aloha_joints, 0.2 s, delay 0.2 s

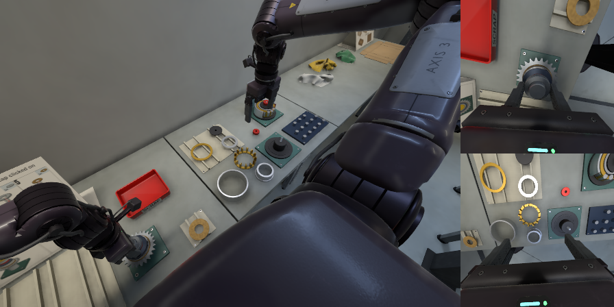R joints -12 125 1 104 -69 30 114, 416 -463 281, 0 0 -100, 0 -100 0, 110. L joints 96 34 -111 119 -72 -4 91, 373 109 116, 0 0 -100, -99 -13 0, 51. Torso joints 830. Base. Camera 112 -51 674, 46 -41 -79, -66 -75 0
[1.673, 0.592, -1.938, 2.070, -1.261, -0.073, 1.580, 0.46, -0.206, 2.182, 0.026, 1.806, -1.201, 0.528, 1.982, 1.00, 0.830, 0.000, 0.000, 0.000]

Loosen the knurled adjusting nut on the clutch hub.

[1.677, 0.589, -1.951, 2.070, -1.242, -0.079, 2.498, 0.38, -0.213, 2.181, 0.027, 1.805, -1.197, 0.525, 1.982, 1.00, 0.832, 0.000, 0.000, 0.000]
